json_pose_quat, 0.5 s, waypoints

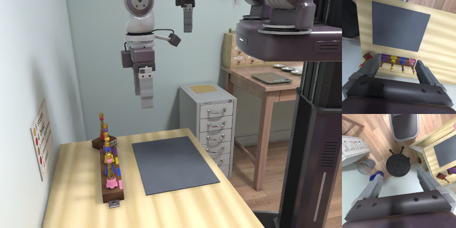R 322 -138 330, 0 0 -100, 0 100 0, 94. L 418 314 207, 0 0 -100, -33 94 0, 94. Base. Camera 285 980 431, 9 -92 -37, -100 -9 -2
{"right": {"position": [0.322, -0.138, 0.330], "rotation": [0.001, 0.000, -1.000, 0.000], "gripper": 0.094}, "left": {"position": [0.418, 0.314, 0.207], "rotation": [0.002, 0.169, -0.986, 0.001], "gripper": 0.094}, "base": [0.000, 0.000, 0.000]}

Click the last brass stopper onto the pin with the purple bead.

{"done": true}
